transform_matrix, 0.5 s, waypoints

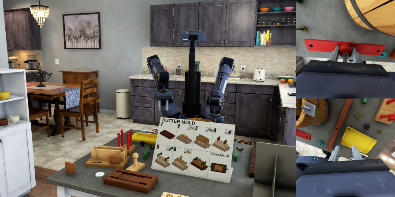R 457 -135 252, 0 0 -100, 36 -93 0, 40. L 398 213 89, 0 0 -100, -16 -99 0, 40. Base. Camera 2261 248 669, -95 -26 -18, -26 97 0
right matrix: 0.934 0.357 0.003 0.457 0.357 -0.934 0.002 -0.135 0.004 -0.001 -1.000 0.252; gripper: 0.040
left matrix: 0.988 -0.156 -0.003 0.398 -0.156 -0.988 0.000 0.213 -0.003 0.000 -1.000 0.089; gripper: 0.040
base: 0.000 0.000 0.000

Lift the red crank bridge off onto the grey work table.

right matrix: 0.930 0.368 -0.005 0.457 0.368 -0.930 0.003 -0.135 -0.003 -0.005 -1.000 0.252
left matrix: 0.988 -0.154 0.000 0.397 -0.154 -0.988 0.000 0.212 0.000 0.000 -1.000 0.029; gripper: 0.024
base: 0.000 0.000 -0.001
